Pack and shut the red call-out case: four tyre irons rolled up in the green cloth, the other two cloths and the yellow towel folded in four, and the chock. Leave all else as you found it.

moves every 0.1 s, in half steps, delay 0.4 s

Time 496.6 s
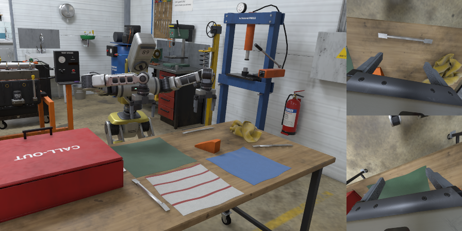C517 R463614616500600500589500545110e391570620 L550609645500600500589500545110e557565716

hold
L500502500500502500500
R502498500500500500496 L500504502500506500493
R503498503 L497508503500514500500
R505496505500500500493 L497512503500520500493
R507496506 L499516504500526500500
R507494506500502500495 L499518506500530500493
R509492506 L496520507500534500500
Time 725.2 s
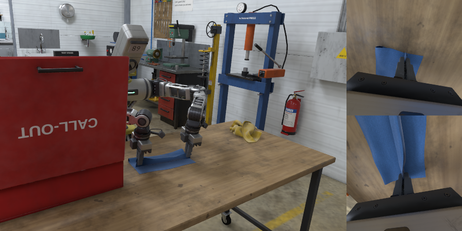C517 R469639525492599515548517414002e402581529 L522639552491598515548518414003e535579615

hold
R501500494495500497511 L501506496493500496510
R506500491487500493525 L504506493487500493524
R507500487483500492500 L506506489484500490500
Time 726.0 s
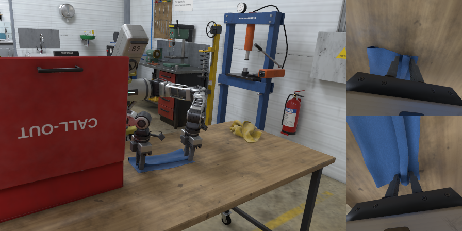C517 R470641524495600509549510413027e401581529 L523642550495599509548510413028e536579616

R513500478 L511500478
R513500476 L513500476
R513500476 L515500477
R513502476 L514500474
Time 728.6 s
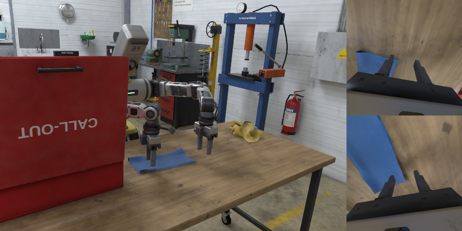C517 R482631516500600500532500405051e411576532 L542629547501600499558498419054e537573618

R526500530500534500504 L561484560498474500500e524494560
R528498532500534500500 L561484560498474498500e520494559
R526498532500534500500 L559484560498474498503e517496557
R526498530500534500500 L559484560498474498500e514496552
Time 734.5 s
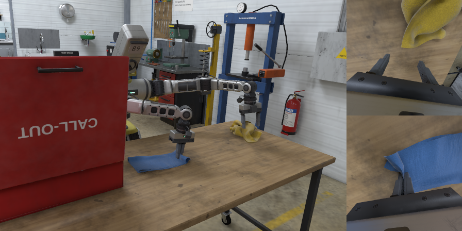C517 R512642552491600495411490455003e445580555 L612620614514599490596489526076e554573670

R494482499503500495500
R491472496506500491500
R491468496506500491500
R493470496504500491500
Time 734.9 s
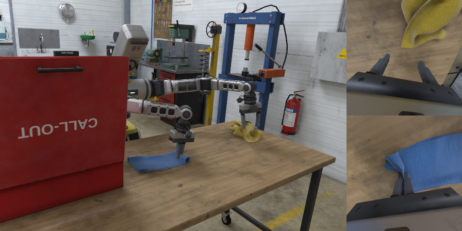C517 R512641552491600495411490455003e445580555 L612620614514599490596489526076e554573670

R494476499504500493500
R496486499
hold
hold
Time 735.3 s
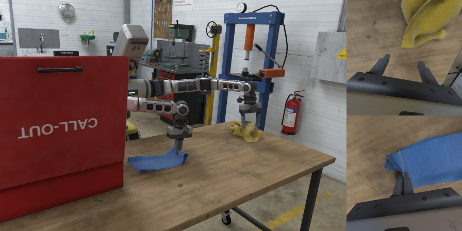C517 R510635552498600499411498455003e439576549 L612620614514599490596489526076e554573670

R495492497500500498500
R487480493
R478466487503500497500
R469460483503500495500
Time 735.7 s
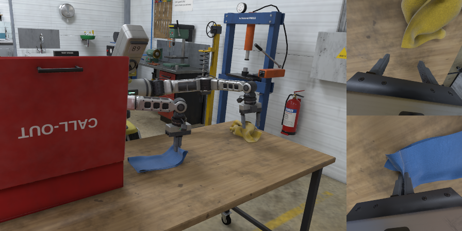C517 R510633552500600500411500455003e438575548 L612620614514599490596489526076e554573670

R459460479503500495500
R454468478503500495500
R450478477503500495500
R448486477503500495500e437486470
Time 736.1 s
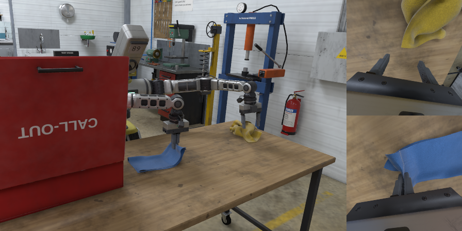C517 R506628550502600501411502455003e434573545 L612620614514599490596489526076e554573670

R446496474505500495500e436492472
R446502474505500495500e434504474
R450512475503500495500e438514477
R457518479503500495500
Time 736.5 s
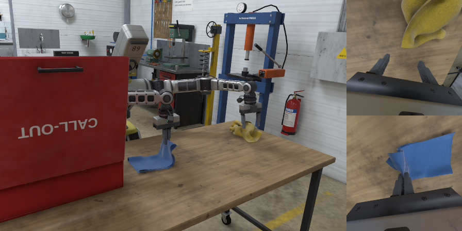C517 R496622545507600503411507455003e422570537 L612620614514599490596489526076e554573670

R463522482503500497500
R466526485503500497500
R470528486501500496500
R474530486501500496500
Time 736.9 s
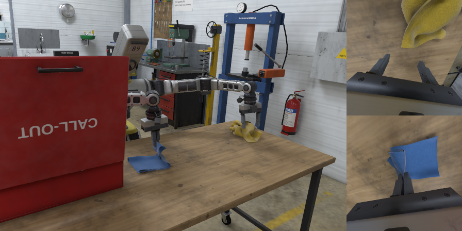C517 R485623539511599505411512455003e408570532 L612620614514599490596489526076e554573670

R478534489
R482538490502500498500
R485536493
R491530496500500498500
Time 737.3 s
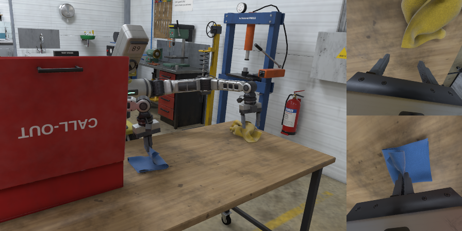C517 R477629536514599507412516456003e397575529 L612620614514599490596489526076e554573670

R494526499
R495522497
R497514497
hold
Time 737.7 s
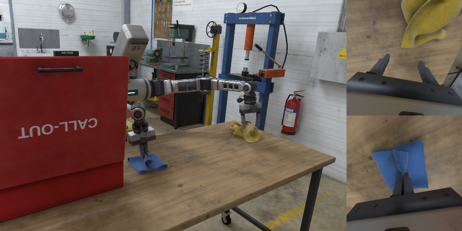C517 R474637534515599508412517456003e393579528 L612620614514599490596489526076e554573670

hold
hold
hold
hold
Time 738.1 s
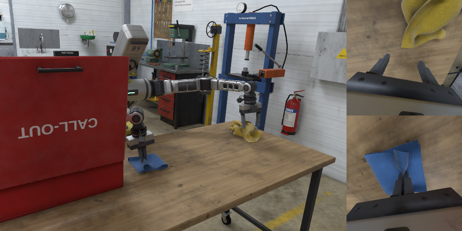C517 R473640534515598508412517456003e393580528 L612620614514599490596489526076e554573670

hold
hold
hold
R496502499497500505511
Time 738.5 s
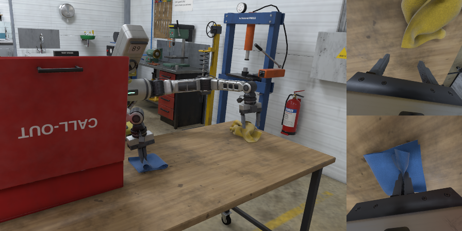C517 R473640534515598508412517456003e393580528 L612620614514599490596489526076e554573670

R491504496493500513525
R487504493492500517500
R486500491492500517508
R485498493493500513500
R483498492494500509500
R483500492497500505500
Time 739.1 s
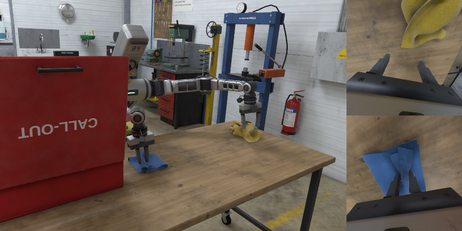C517 R472640533511599506411512455028e394580528 L612620614514599490596489526076e554573670

R482500490
R480500490
R480500490
R480500490
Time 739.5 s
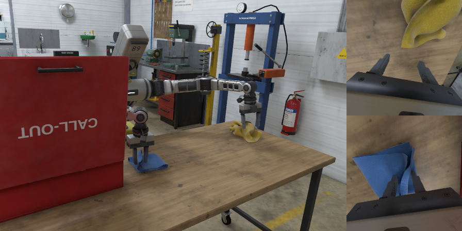C517 R469640532501600500411501455036e396578528 L612620614514599490596489526076e554573670

R480500490
R480500490
R484498490500500500504
R493492496
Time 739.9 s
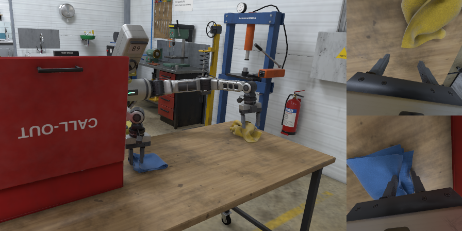C517 R464640529500600500411500455036e392578528 L612620614514599490596489526076e554573670

R500486500
R502490502
hold
hold
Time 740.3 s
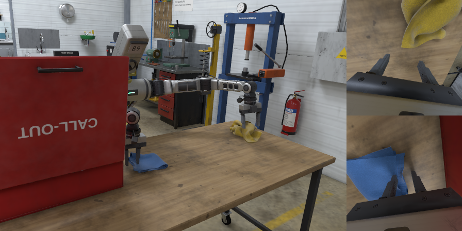C517 R460640527500600500411500455040e388577528 L612620614514599490596489526076e554573670

hold
R509496506502498498511
R520494510503496495520
R524498513504496493500
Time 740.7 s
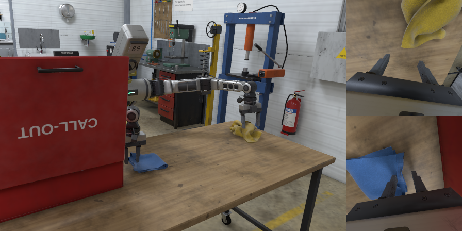C517 R460638528500600500411500455040e388577528 L612620614514599490596489526076e554573670

R520506510504496493500
R515516507
R507522504
R502524502
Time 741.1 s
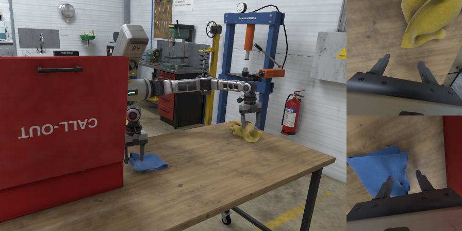C517 R464638529503600502412504453060e390577528 L612620614514599490596489526076e554573670

R500520500
R498512500
hold
hold
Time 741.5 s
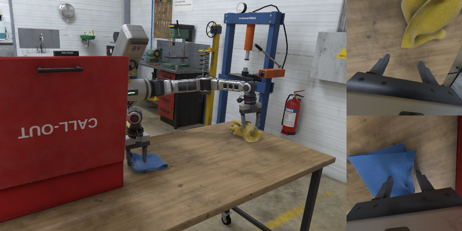C517 R466642531505600503412506452060e391580528 L612620614514599490596489526076e554573670

R502508500500500500491
R505508503500500498483
R511506506
R511506506502500498490
R513506507503500497500e504496501
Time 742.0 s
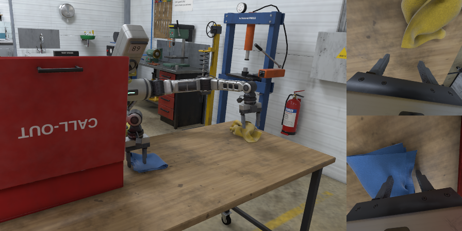C517 R466643530505600502412505452053e391580528 L612620614514598490596489526076e554573670

R509506506503500497493
R509506506503498497500
R509506506503498497497
R507506506
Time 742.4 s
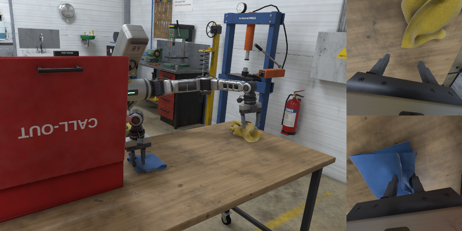C517 R468643531506600503412507452033e392580528 L612620614514599490596489526076e554573670

hold
hold
hold
hold
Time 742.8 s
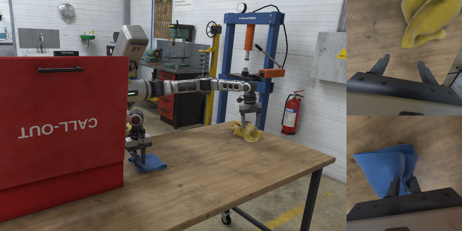C517 R469642532509600505413510452024e392580528 L612619614514598490596489526076e554573670

R503506503500500498503
hold
R502506502502500498497
hold
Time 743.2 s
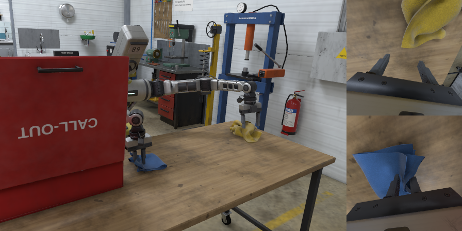C517 R469642532509600505413510452024e393580528 L612620614514599490596489526076e554573670

hold
R500506502500500500500
hold
hold
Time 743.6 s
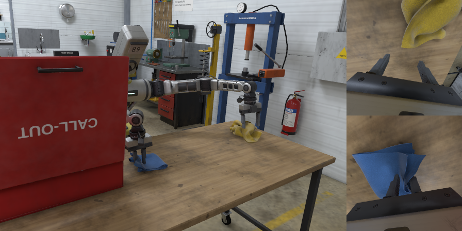C517 R469642532509599505413511452024e392580528 L612620614514599490596489526076e554573670

hold
hold
hold
R503506503503500497493
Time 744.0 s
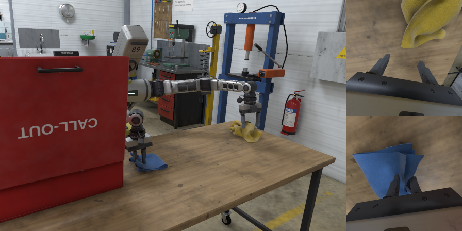C517 R469642532509599505413510452024e392580528 L612620614514599490596489526076e554573670

R507506506503500495490
R507504506503500497491
R509502506502500498492
R505502505500500498495
R502502502
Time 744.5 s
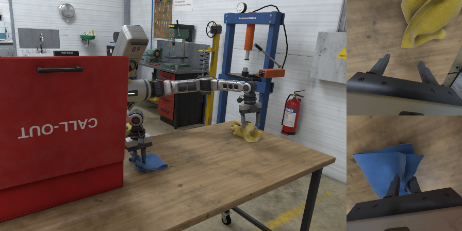C517 R470642532511599506413512452015e392580528 L612620614514599490596489526076e554573670

hold
hold
hold
hold
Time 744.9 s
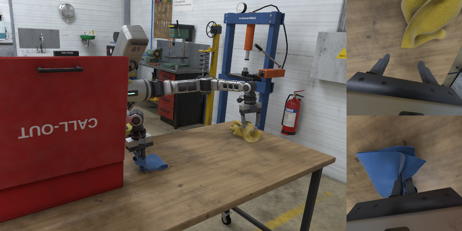C517 R471642533513599507413514452007e392580528 L612620614514599490596489526076e554573670

R500500500
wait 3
R502490502500500502500
R503480505499500504500
R505468505497500505500
R505460507496500507500
R502456509496500507500
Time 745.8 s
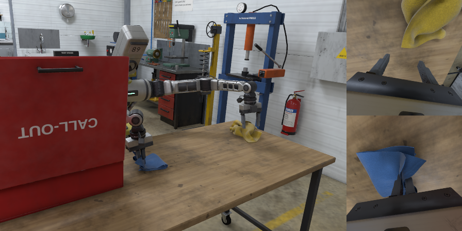C517 R471642533513599507413514452007e392580528 L612620614514599490596489526076e554573670

R500454508497498505500
R494448509495490503500
R490442510494482501500
R485434513492478500500
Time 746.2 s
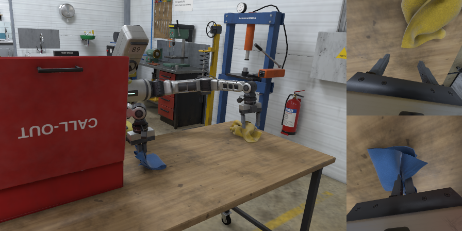C517 R472635535508600504413509452007e395577528 L612620614514599490596489526076e554573670

R483430513492478500500
R483430515492476500500
R483432515492476500500
R483436513492478500500
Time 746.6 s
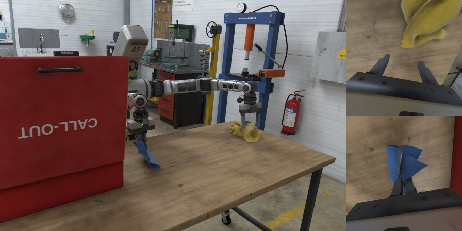C517 R470621537506600500419505442007e395569529 L612620614514599490596489526076e554573670

R483444511494482501500
R488458510494486501500
R492474507496490501500
R497488503
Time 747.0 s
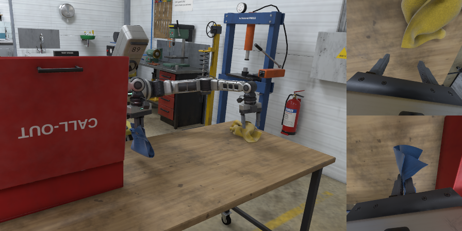C517 R466606540507600495430501429007e392562531 L612620614514599490596489526076e554573670

R500496500500498500500
hold
hold
hold
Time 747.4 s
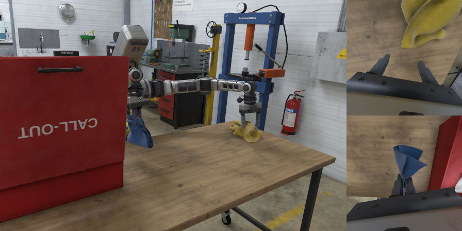C517 R464600542507599492435499424007e391559532 L612620614514599490596489526076e554573670

hold
hold
hold
hold
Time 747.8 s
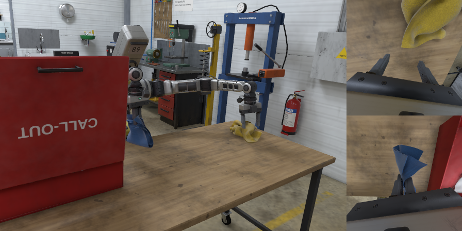C517 R464599542507599492435499424007e391559532 L612620614514599490596489526076e554573670

hold
hold
hold
hold
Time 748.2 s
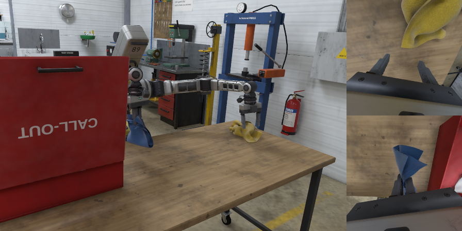C517 R464599542507599492435499424007e391559532 L612620614514599490596489526076e554573670

hold
hold
hold
hold
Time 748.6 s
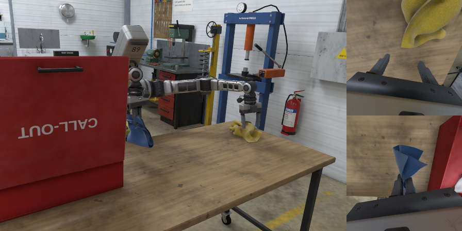C517 R464599542507599492435499424007e391559532 L612620614514599490596489526076e554573670

hold
hold
hold
hold
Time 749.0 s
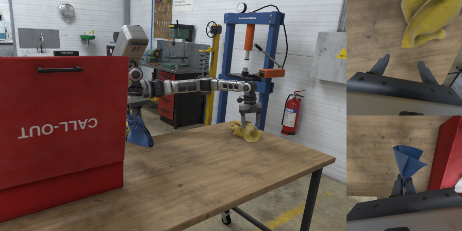C517 R464599542507599492435499424007e391559532 L612620614514599490596489526076e554573670

hold
hold
hold
hold
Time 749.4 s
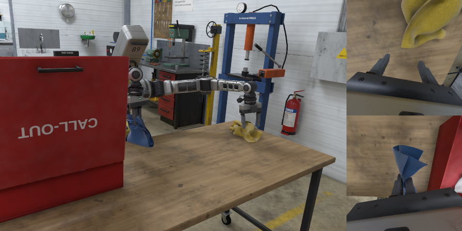C517 R464599542507599492435499424007e391559532 L612620614514599490596489526076e554573670

hold
R494496501498496500500e489492502
R486494499496490499500
R473488500494482499500
R463484500490478498500
R453480500488472499500
R449478499486468499500
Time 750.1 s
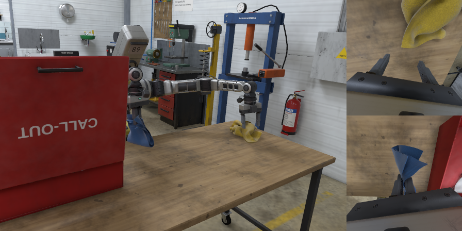C517 R463599542508599492437498422007e389558532 L612620614514599490596489526076e554573670

R449476499486468499500
R449476499486468499500
R449480499488468499500
R447482499488468499500
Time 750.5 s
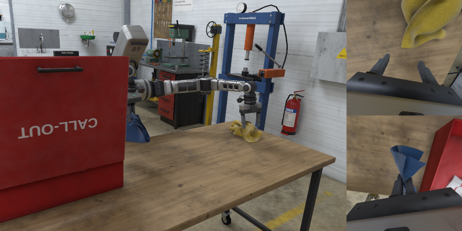C517 R455595542511598486452493413007e379558533 L612620614514599490596489526076e554573670

R444484496487468501500
R442486494489468504500
R439490491491468506500
R435494490490466510500
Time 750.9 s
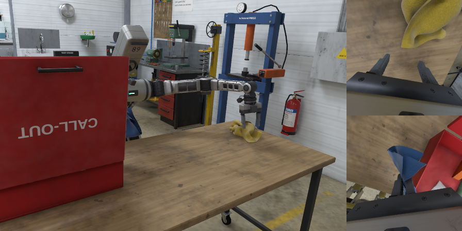C517 R444591542516596479474484405007e367560535 L612620614514599490596489526076e554573670

R433498488489466512500
R433500486491468512500
R433500486492468510500
R433500486490468510500
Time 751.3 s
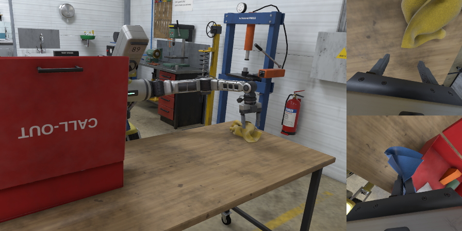C517 R430588540519595475498475403007e353564539 L612620614514599490596489526076e554573670

R437504489489468512500
R439510489491468512500
R439520489498472512500
R439532491503478513500
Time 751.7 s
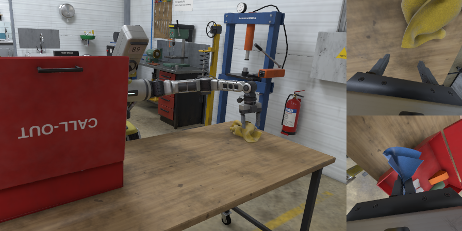C517 R418588537518595473521470407007e344569544 L612620614514599490596489526076e554573670

R444546496509482516500
R453556500511484517500
R467558501512488513500
R481556504512494509500
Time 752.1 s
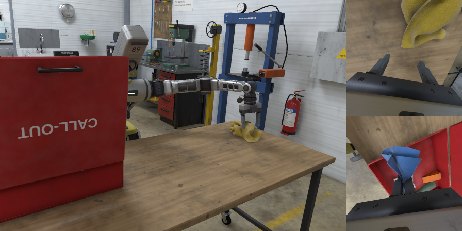C517 R404590535517595472543467416007e333576552 L612620614514599490596489526076e554573670

R491556506515498507500
R497556505515500505500
R502554502513500505500
R506550499511500504500
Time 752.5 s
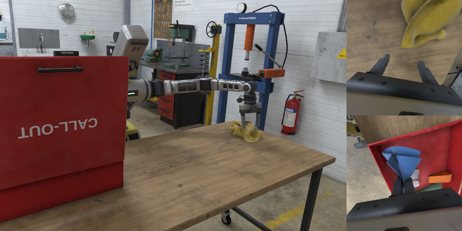C517 R394601535509598481556479420007e326581560 L612620614514599490596489526076e554573670

R511542494507500504500
R515534489505500503500
R517530485
R518530481502500500500
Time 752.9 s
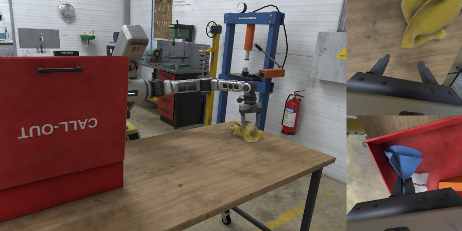C517 R393615536505600493557491418007e325582562 L612620614514599490596489526076e554573670

R518528481502500502500
R520526482503500503500
R518526483
R516526483504500501500
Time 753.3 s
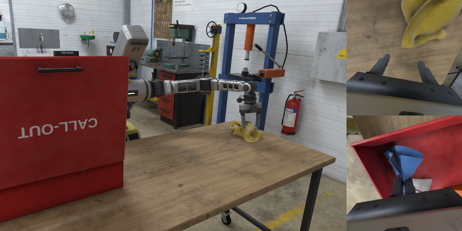C517 R396623533503600496557495418007e328582558 L612620614514599490596489526076e554573670

R515526485503500503500
R515526485
R513526488
R508526491e508496491 Le500500498
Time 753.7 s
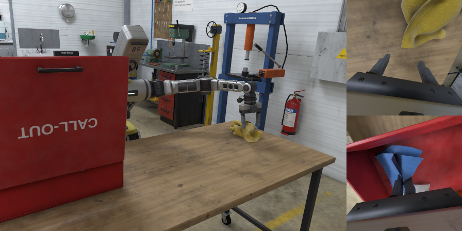C517 R399628529501600498557497418007e331582554 L612620614514599490596489526076e554573670

R505522495502500500500
R503518495
R502512498
R500504500
